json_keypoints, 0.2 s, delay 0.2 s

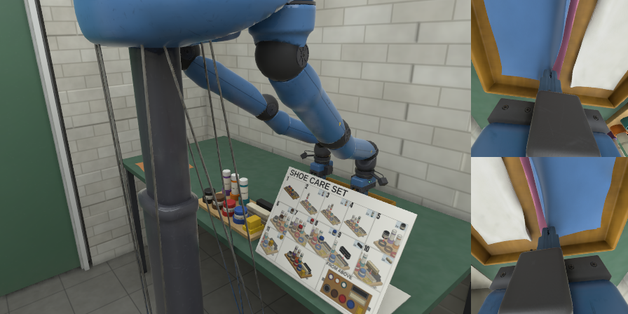R 632 -112 39, -1 0 -100, 100 -2 -1, 2. L 637 91 39, -1 0 -100, -100 2 1, 2. Base. Camera -479 -771 680, 57 75 -33, 79 -62 -3
{"right": {"points": [633.8, -111.0, 158.7, 621.0, -111.3, 38.8, 643.5, -111.8, 38.5]}, "left": {"points": [637.9, 90.8, 159.4, 625.4, 91.2, 39.5, 647.8, 90.9, 39.2]}, "base": [0.0, 0.0, 0.000]}

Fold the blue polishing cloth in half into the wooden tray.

{"right": {"points": [632.2, -111.6, 158.5, 618.2, -111.4, 38.9, 638.2, -111.8, 38.3]}, "left": {"points": [637.3, 90.6, 159.6, 623.1, 90.9, 40.0, 643.1, 90.6, 39.3]}, "base": [0.0, -0.1, 0.000]}
